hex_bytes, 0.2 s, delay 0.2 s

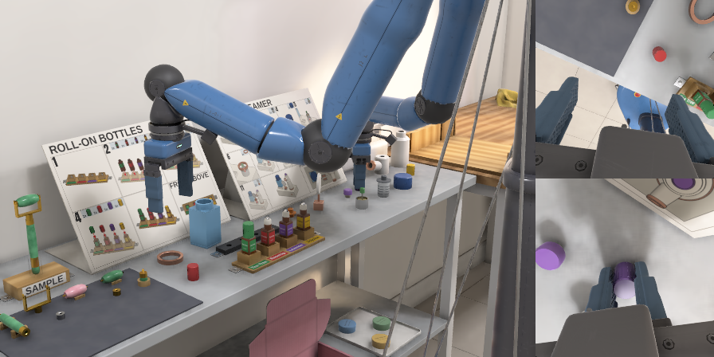R 252 660 1978, 0 100 0, 1 0 100, 23. L -196 474 1345, 0 100 0, 45 0 90, 94. Base. Camera 681, 0 31 95, 100 1 0

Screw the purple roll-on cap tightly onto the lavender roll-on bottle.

8277B27077E3800771FFD800800800800800800000800800800
